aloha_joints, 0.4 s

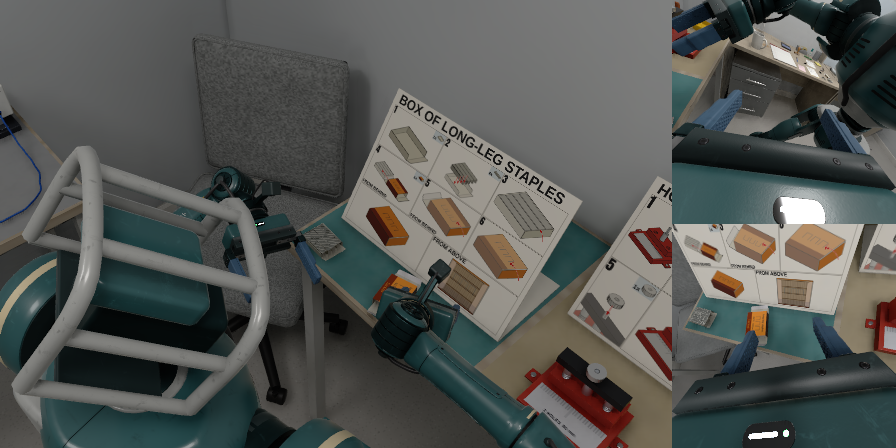R joints 79 51 -81 135 -143 78 73, 470 -132 153, 75 16 -64, 21 -98 0, 77. L joints 31 32 -22 110 -58 89 -43, 338 66 187, -43 -88 -21, -90 38 23, 110. Torso joints 325. Base. Camera -170 -417 1076, 55 41 -73, 60 -80 0
[0.542, 0.554, -0.387, 1.918, -1.018, 1.555, -0.750, 1.00, 1.378, 0.898, -1.420, 2.351, -2.489, 1.370, 1.280, 0.70, 0.325, 0.000, 0.000, 0.000]

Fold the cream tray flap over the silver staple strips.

[0.555, 0.555, -0.386, 1.922, -1.011, 1.552, -0.736, 1.00, 1.395, 0.898, -1.414, 2.352, -2.467, 1.376, 1.276, 0.70, 0.282, 0.000, 0.000, 0.000]
